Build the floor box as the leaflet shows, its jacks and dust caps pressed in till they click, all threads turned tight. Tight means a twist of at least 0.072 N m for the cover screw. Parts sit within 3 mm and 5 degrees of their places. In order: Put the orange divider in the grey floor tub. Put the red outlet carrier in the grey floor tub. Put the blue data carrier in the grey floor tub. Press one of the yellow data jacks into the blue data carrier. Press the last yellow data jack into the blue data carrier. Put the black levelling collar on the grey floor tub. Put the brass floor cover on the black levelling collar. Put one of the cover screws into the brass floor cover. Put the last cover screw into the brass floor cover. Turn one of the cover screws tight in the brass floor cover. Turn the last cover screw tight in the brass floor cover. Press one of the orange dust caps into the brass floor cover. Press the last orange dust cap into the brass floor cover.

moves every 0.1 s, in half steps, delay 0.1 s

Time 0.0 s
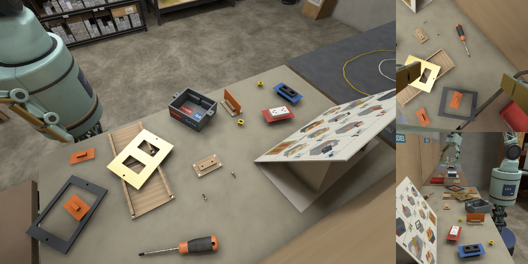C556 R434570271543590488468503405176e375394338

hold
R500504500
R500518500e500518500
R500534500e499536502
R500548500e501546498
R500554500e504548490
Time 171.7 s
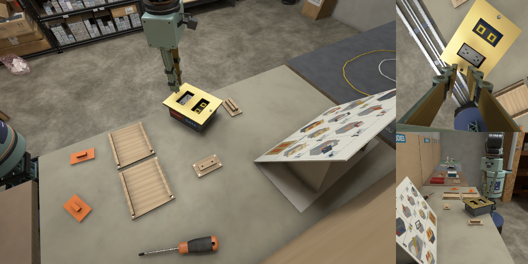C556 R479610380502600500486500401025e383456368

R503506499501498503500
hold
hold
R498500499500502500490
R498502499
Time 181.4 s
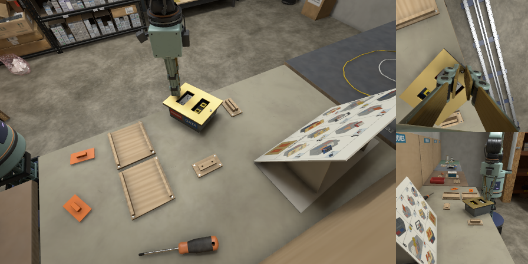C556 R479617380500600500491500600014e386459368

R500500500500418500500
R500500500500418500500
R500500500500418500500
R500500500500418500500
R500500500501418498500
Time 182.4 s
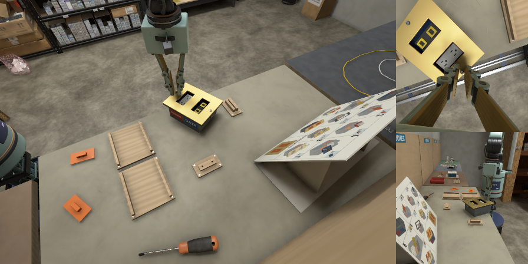C556 R478617380501600500400501493014e386459368

R500502500500418500500
R500500500500418500500
R500500500500418500500
R500500500500418500500
R500500500500418500500
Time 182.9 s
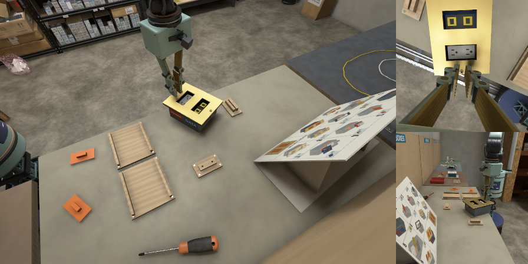C556 R478617380500600500434500425014e386459368

R500500500500418500500
R500500500500428500500
R500500500500458500500
hold
hold
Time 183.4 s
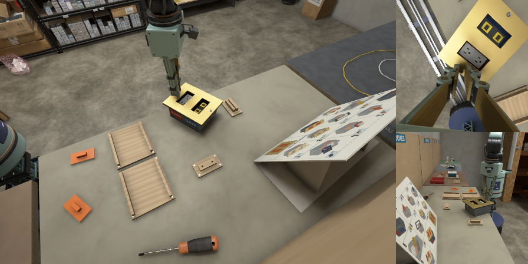C556 R479617380500600500492500400014e386459368

R500500500500500500486
hold
hold
hold
R500500500500502500500
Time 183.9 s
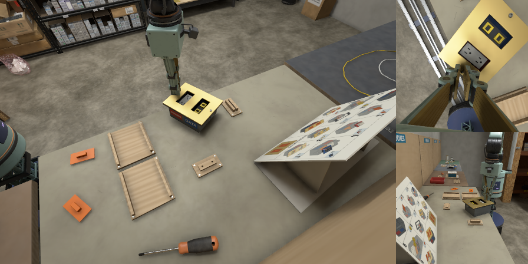C556 R478617380500600500493500400008e386459368

R500500500500526500500
R501500498500558500500
R501500498500578500500
R501500498500582500500
R500500500500582500500
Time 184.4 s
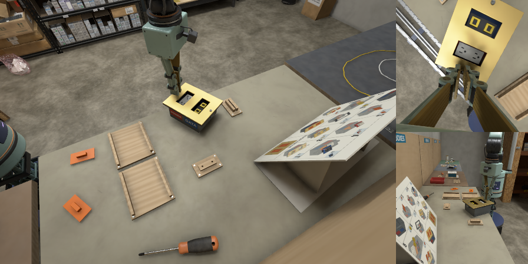C556 R478617380500600501458501409007e386459368

R501500498500582500500
R501500498500582500500
R501500498500582500500
R501500498500582500500
R501500498499582502500
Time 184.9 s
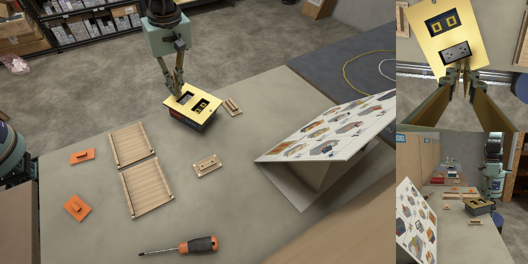C556 R478617380500600501406501465007e386459368

R501500498499582502500
R501500498500582500500
R499500497499584497500
R501500498500582500500
R501500498499582502500
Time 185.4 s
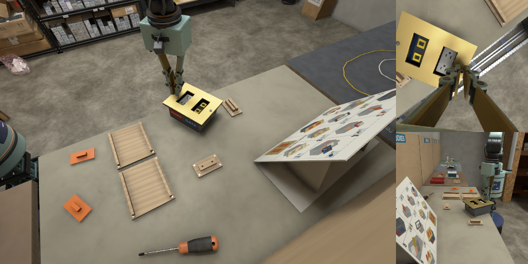C556 R478617380501600501409501541008e386459368

R501500498501584503500
R498500499500582500500
R499500497501582498500
R501500498500582500500
R501500498499582502500
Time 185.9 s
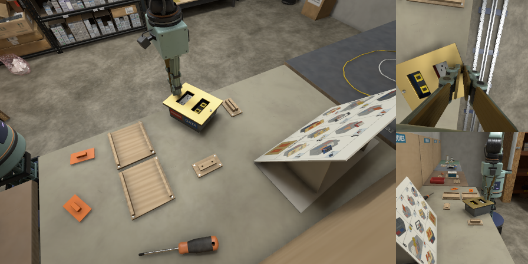C556 R479617380501600501463500593008e386459368

R500500500499582502500
R498500499500582500500
R499500497501584498500
R501500498500584500500
R501500498499582502500
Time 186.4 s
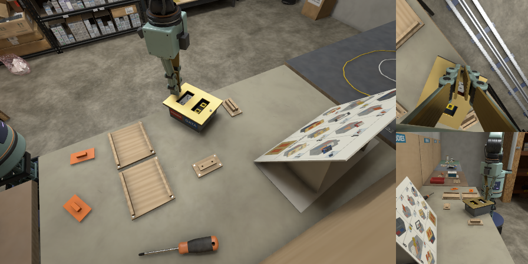C556 R479617380501600500539499592007e386459368

R500500500500582500500
R500500500501582498500
R500500500500582500500
R501500498502582501500
R501500498502582501500
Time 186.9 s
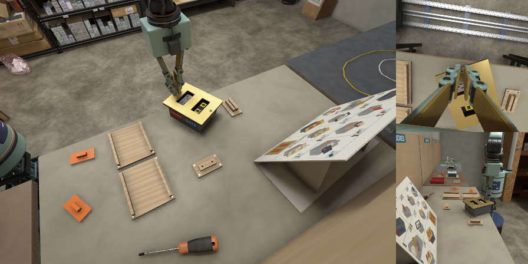C556 R479617380501600500592500539007e386459368

R501500498500584500500
R500500500498584499500
R500500500498582499500
R500500500500582500500
R501500498502582501500
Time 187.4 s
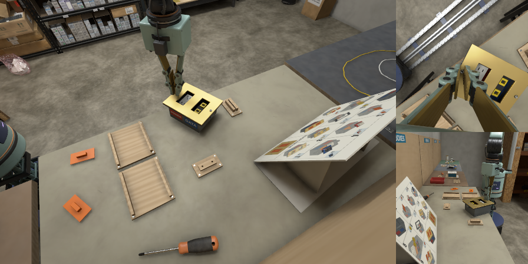C556 R478617380501600499593499463007e386459368

R501500498502582501500
R501500498501582498500
R500500500500578500500
R500500500500550500500
R500500500500520500500
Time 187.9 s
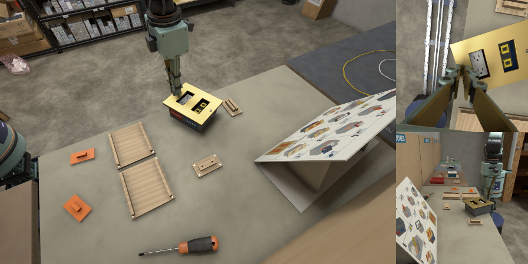C556 R478617380500600501541500409007e386459368

hold
hold
R501500498500498500510
R501500498500498500507
hold
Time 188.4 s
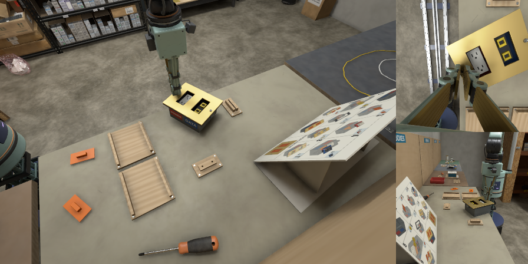C556 R478617380500600501534500406008e386459368

hold
R499500502500496500500
R500500500500470500500
R500500500498438499500
R500500500498420499500
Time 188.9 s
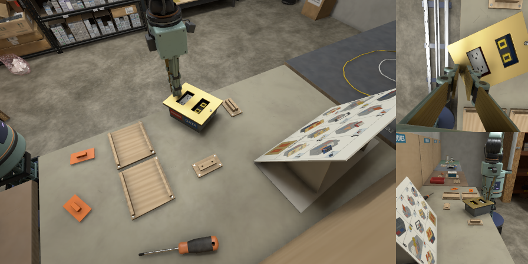C556 R479617380500600501542500409015e386459368

R499500502500416500500
R500500500500418500500
R500500500500418500500
R500500500500418500500
R500502500500418500500
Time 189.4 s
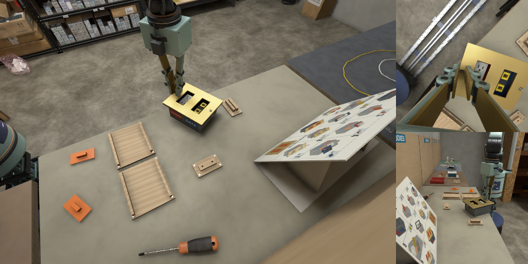C556 R478616380501600500593500463015e386459368

R500500500500418500500
R500500500500418500500
R501502498498416499500
R500502500498416499500
R500500500500418500500
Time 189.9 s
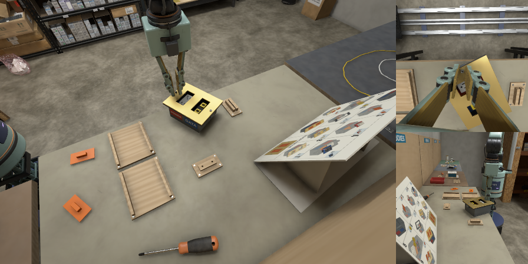C556 R479617380500600500592499539015e386459368

R500500500500418500500
R500500500500418500500
R500500500500418500500
R500500500500418500500
R500500500500418500500
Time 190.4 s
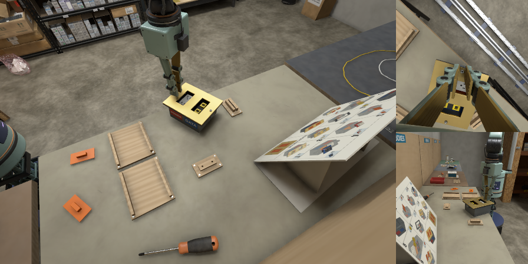C556 R478617380500600500538499593015e386459368

R500500500500418500500
R500500500498418499500
R500500500498418499500
R500500500500418500500
R500502500500418500500
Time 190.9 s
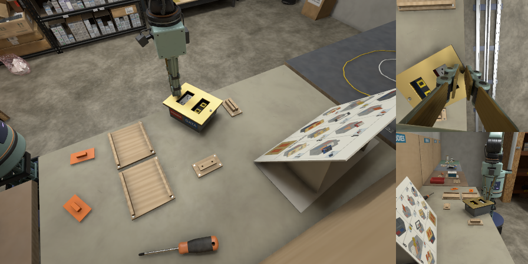C556 R478616380501600500462500593015e386459368

R500500500500418500500
R502500501500418500500
R501500498500418500500
R500500500500418500500
R499500502500418500500
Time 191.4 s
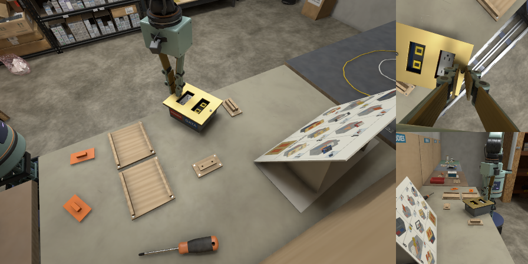C556 R479617380500600500408500540015e386459368

R500502500500418500500
R500500500500418500500
R500500500500418500500
R500500500500418500500
R500500500500418500500
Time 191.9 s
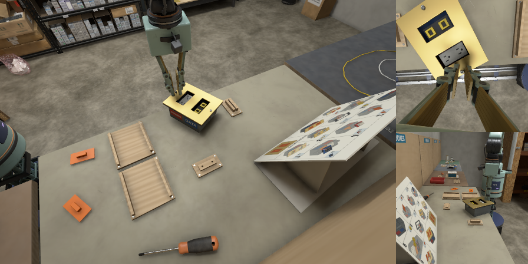C556 R479617380500600500406500465015e386459368

R500500500501418498500
R500500500501418498500
R500500500498418499500
R500500500498418499500
R500500500500426500500
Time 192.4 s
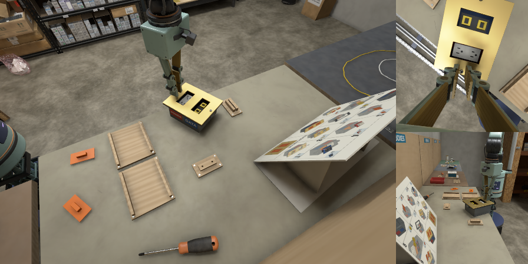C556 R479617380500600500458500409015e386459368

R501500498500456500500
hold
R499500502500498500500
hold
hold
